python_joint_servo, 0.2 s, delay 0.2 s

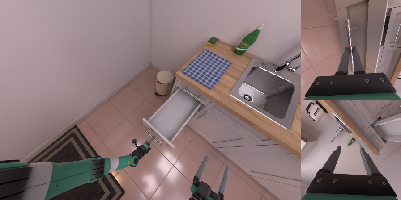R joints -7 -18 140 -9 -46 -31, 391 -181 1028, 97 1 -22, -14 78 -60, 61. L joints -39 1 43 -99 -32 35, 336 90 649, 83 0 -56, 56 0 83, 12. Torso joints 286. Base. Camera 246 43 1503, 33 31 -89, 68 -73 0
right.servo_j([-0.116, -0.307, 2.450, -0.149, -0.803, -0.539])
right.gripper.move(0.061)
left.servo_j([-0.679, 0.011, 0.744, -1.732, -0.554, 0.614])
left.gripper.move(0.012)
torso.move(0.286)
base.move(0.000, 0.000, 0.000)

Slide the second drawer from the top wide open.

right.servo_j([-0.120, -0.305, 2.449, -0.154, -0.804, -0.534])
left.servo_j([-0.674, 0.006, 0.751, -1.731, -0.551, 0.604])
left.gripper.move(0.000)
base.move(-0.013, 0.000, 0.000)
